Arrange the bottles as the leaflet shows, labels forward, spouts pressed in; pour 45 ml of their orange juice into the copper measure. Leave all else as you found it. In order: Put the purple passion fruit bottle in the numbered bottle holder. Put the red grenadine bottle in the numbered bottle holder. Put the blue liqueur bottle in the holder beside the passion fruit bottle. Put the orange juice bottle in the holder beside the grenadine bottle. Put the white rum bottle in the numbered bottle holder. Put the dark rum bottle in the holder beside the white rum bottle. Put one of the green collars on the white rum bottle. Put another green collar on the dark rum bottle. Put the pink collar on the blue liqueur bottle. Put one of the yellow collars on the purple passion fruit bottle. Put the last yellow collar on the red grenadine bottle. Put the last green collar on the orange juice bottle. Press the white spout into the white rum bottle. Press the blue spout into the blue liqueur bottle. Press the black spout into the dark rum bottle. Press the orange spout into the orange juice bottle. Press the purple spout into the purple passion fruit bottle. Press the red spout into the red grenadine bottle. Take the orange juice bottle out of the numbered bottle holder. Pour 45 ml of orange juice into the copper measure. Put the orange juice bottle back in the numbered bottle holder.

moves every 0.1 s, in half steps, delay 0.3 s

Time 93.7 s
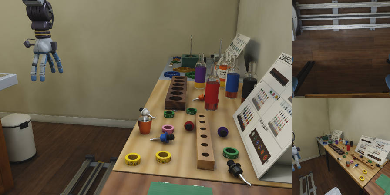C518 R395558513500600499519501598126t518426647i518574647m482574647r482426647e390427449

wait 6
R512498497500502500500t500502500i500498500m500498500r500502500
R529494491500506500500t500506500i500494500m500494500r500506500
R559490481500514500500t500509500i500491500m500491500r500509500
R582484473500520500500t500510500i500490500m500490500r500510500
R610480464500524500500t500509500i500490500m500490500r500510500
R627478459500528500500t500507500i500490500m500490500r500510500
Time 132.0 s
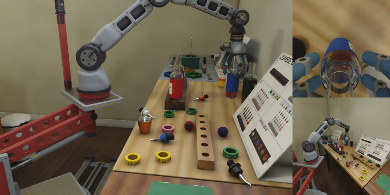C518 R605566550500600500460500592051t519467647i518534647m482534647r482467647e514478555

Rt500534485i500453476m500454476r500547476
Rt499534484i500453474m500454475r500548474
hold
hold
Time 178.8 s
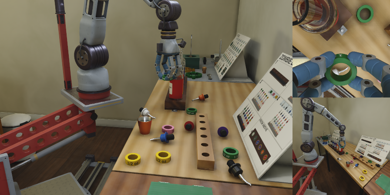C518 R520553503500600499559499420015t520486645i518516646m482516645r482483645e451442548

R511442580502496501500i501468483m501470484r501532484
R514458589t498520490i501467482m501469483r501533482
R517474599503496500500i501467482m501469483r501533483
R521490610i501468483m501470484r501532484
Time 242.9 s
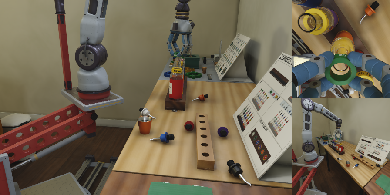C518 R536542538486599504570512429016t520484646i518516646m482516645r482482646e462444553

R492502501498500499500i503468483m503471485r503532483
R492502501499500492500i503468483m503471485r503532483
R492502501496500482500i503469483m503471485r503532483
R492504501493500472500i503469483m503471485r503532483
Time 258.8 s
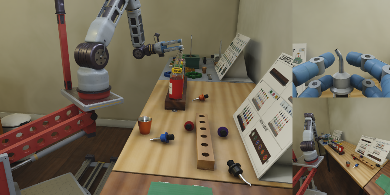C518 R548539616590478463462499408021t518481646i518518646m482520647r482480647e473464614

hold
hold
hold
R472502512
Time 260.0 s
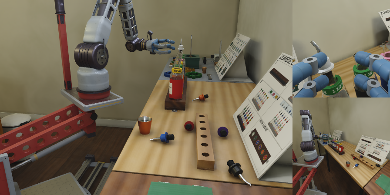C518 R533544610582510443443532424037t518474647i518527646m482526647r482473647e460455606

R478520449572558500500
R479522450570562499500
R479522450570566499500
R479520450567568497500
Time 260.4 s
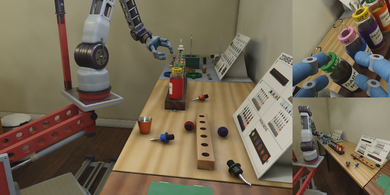C518 R527550599556546432422558475037t518474647i518527646m482526647r482473647e457449593

R479520450562570493500
R479522450558574492500
R479522447554576490500
R478520449551578488500
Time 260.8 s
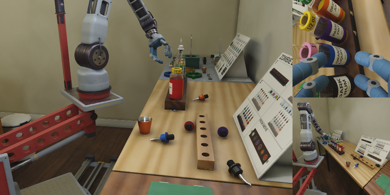C518 R522556590527576441428557539037t518474647i518527646m482526647r482473647e454444579

R478520449548580488500
R479522450546580491500
R481522451544580495500
R482518457537572497500
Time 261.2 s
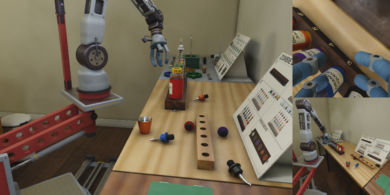C518 R517561580507593463467537587037t518474647i518527646m482526647r482473647e449442568

R484516464529560501500
R489512475520542503500
R492508484512526504500
R496502492504512501500
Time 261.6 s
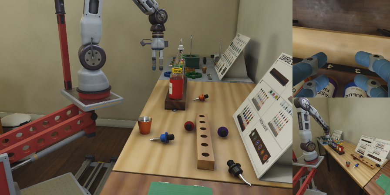C518 R513565572497599488516512598037t518474647i518527646m482526647r482473647e446441562

hold
R500500500500500500500
hold
hold
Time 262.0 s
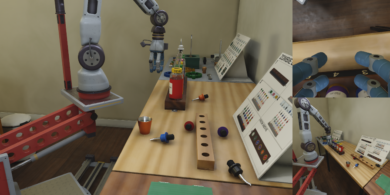C518 R512566570495600494528507596037t518474647i518527646m482526647r482473647e446441561

B498498500
B494494500
B487488500
B480481499
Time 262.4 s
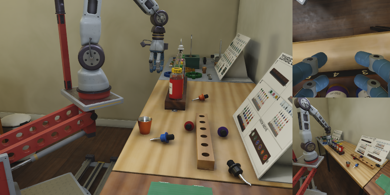C518 R512566570495600494528507596037t518474647i518527646m482526647r482473647e446441561

B474474499
B468468499
B463462500
B458458500
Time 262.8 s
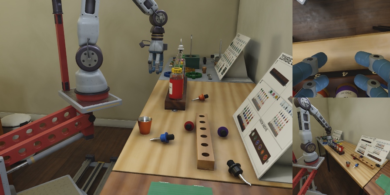C518 R510566560495600494528507596037t518474647i518527646m482526647r482473647e444441552

B453454499
B450451499
B449448499
B448447499
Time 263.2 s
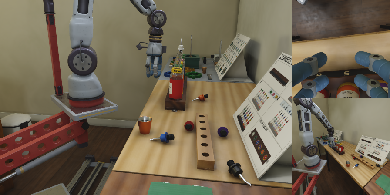C518 R506566537495600494528507596037t518474647i518527646m482526647r482473647e440441529

B447447499
B447448499
B449449499
B451451499
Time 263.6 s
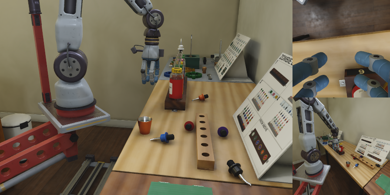C518 R501566507495600494529507596037t518474647i518527646m482526647r482473647e435441499

B454454499
B458458499
B463463499
B469468500
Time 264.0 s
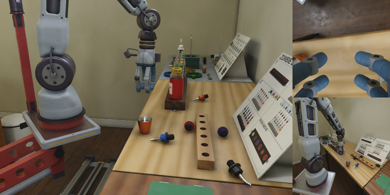C518 R496566479495600494529507596037t518474647i518527646m482526647r482473647e430441471

B475474500
B481481500
B487488500
B494494500
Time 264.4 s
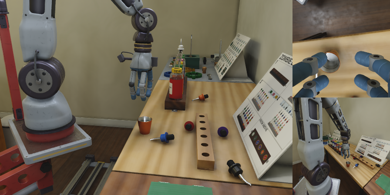C518 R493566460495600494529507595037t518474647i518527646m482526647r482473647e426441452

hold
hold
hold
hold
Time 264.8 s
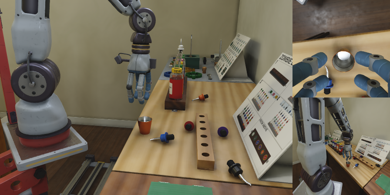C518 R492566455495600494529507595037t518474647i518527646m482526647r482473647e425441447

R519512481
R538526461
R558542441
R564546433
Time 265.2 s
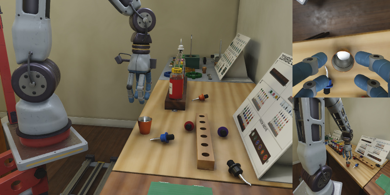C518 R493567455495600494529507596037t518474647i518527646m482526647r482473647e427441448

R563544434
R549534447
R530518470
R511506488
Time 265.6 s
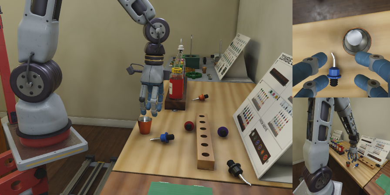C518 R505575442494600495529507595037t518474647i518527646m482526647r482473647e443445445

hold
hold
hold
hold
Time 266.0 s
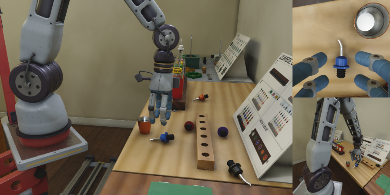C518 R508578438494600495529507595037t518474647i518527646m482526647r482473647e448446444

R500500503
hold
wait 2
R497512500500504497500
R496528499499506494500
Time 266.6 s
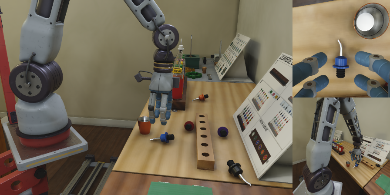C518 R508578439495600494529507595037t518474647i518527646m482526647r482473647e448446444

R493546500498508493500
R493556500498510493500
R496554499
R498546499
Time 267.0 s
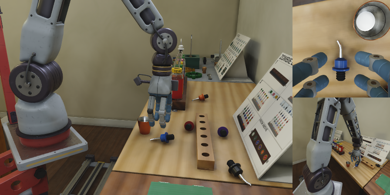C518 R508583438497600494532507594037t518474647i518527646m482526647r482473647e450447444

R500536497
R498526499
R498512499
R500504500
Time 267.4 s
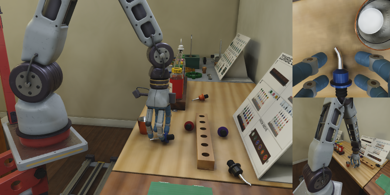C518 R507592438499600493535507593037t518474647i518527646m482526647r482473647e457450444

hold
Rt500502500i500499500m500498500r500502500
Rt500506500i500495500m500495500r500506500
Rt500509500i500492500m500491500r500509500
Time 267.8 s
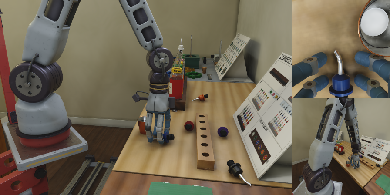C518 R507594438499600493535507593037t518474647i518527646m482526647r482473647e459451444

Rt500506500i500490500m500495500r500505500
Rt500506500i500495500m500495500r500506500
Ri500495500m500499500r500501500
Rt500503499i500496499m500494498r500506498
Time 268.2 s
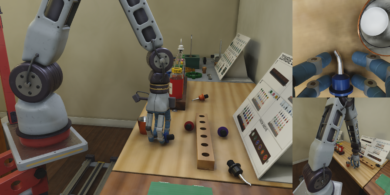C518 R507594438499600493535507593022t518482647i518520647m482520647r482480647e459451444

Rt500506497i500490496m500487495r500513495
Rt500510495i500485493m500480492r500520492
Rt500509496i500487494
Rm500480492r500520492
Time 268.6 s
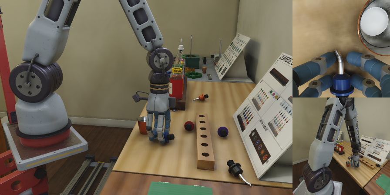C518 R507594438499600493535507593010t518487646i518513645m482519646r482482647e459451444

Rt500502499i500497499m500482493r500518493
Rr500517493
Ri500498499m500483493
R500480503498498499500m500483494
R500448510498494499500
R504420532494478498500
R508414563486452495500i500497498m500482493
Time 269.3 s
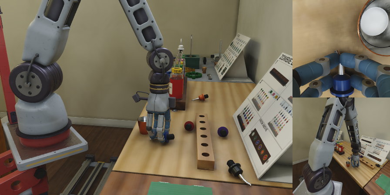C518 R507594438499600493535507593000t518492643i518505642m482518646r482482646e458450444

R511416590478430496500
R512420603474418498500
R513424608469414502500t500503499i500496499m500481493r500518493
R511426610466414505500i500495498m500481492r500519492
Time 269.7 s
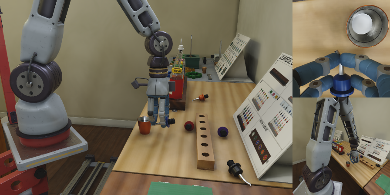C518 R508579447504599487514513598000t518492643i518505642m482519646r482482646e443445450

R514426609465416507500
R514428609463418510500i500496499m500481493r500518493
R516432611460420511500t500502499i500497499m500483493r500517493
R516440613459424509500i500498499m500483494r500516494
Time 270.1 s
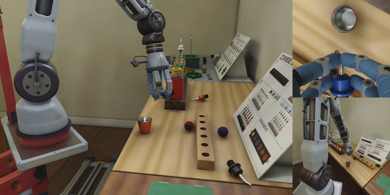C518 R511563468515594470457533584000t518493643i518505642m482518646r482482646e435443457

R515446615458428507500t500501499i500499499m500484494r500515494
R516454618455430504500m500485495
R517460619454432501500
R519466623451436499500t500503499i500496498m500482493r500518493
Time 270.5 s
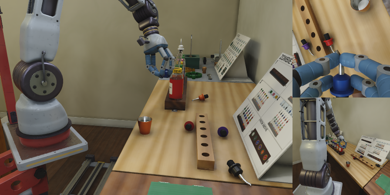C518 R515549490530585457420547537000t518492643i518505642m482518646r482482646e436445467

R518472625449440495500i500495498m500480492r500519492
R521478627447444491500t500504498
R522480625445448487500
R525482625440452484500t500503499m500481493r500518493
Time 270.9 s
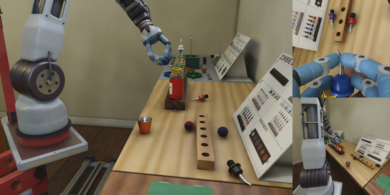C518 R519540514551570450415549481000t518492643i518505642m482519646r482482646e438450482

R528482624439458478500i500496498
R532484622438464472500
R536486620438468467500t500502499i500497499m500482493r500517493
R539488620437472461500i500498499m500483494r500516494
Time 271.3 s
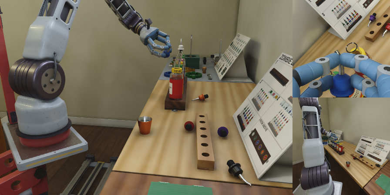C518 R524535540574543449433538436000t518493643i518505642m482519646r482483646e440461502

R542490615438480460500t500501499m500484494
R545492607441486459500i500499499r500515494
R549498575454492469500
R552508531474496481500t500503499i500496498m500481493r500518493
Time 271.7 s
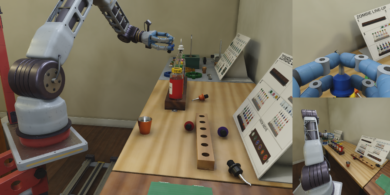C518 R531530565590503456456517412000t518492643i518505642m482519646r482482646e444480522

R544508497t500504498i500495498m500480492r500519492
hold
R506502495i500495498
Rt500503499
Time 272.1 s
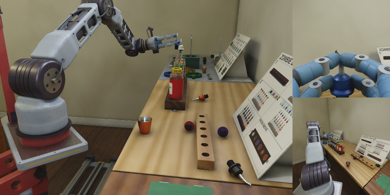C518 R540529578589476462461501408000t518492643i518505641m482519646r482482646e451494529

Rt500501500i500499500m500484494r500515494
Rt500494503i500509504m500494499r500505499
Rt500495502i500507503m500492498r500507498
R500506500t500501499i500498499m500485494r500514495
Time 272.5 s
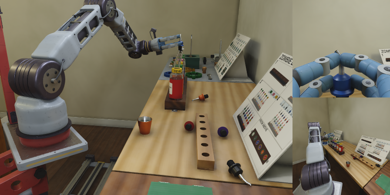C518 R541530577589476462461501408000t518493643i518505641m482519646r482483646e452493529

R499514502500498500500t500507496i500490495m500481492r500519492
R496526502t500507497i500490495m500480492r500520492
R496534502i500494497
R499538502i500495498
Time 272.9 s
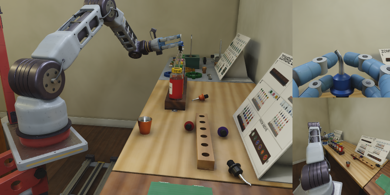C518 R542530577589476462462501408002t518490644i518508643m482518646r482482646e452494529

R500536500501500498500
R501532498
R501526498
R501520498r500519493
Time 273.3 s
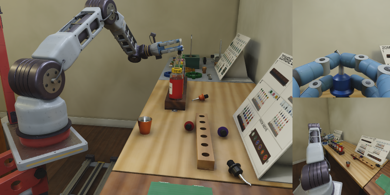C518 R541537577590476463462501407000t518493643i518505642m482518646r482482646e452498531

R502518501i500496498m500481493
R502512501r500518493
R503502500t500502499m500482493
R501496498i500497499
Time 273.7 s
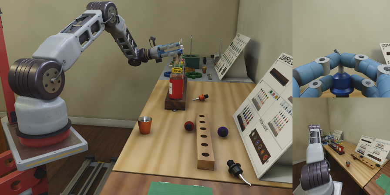C518 R541540577589474463462502407000t518493643i518505642m482518646r482482646e453499532

R500492500m500482493r500517493
R500490500
hold
hold
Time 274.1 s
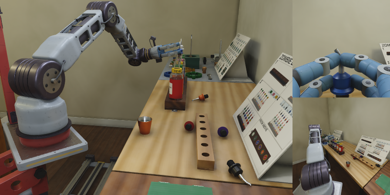C518 R541539577590475463462501407000t518493643i518505642m482519646r482482646e453499531

hold
R500500500
R500504500i500497499m500483494
Rt500497501i500503501m500489496r500511496
Rt500488503i500513503m500499499r500500499
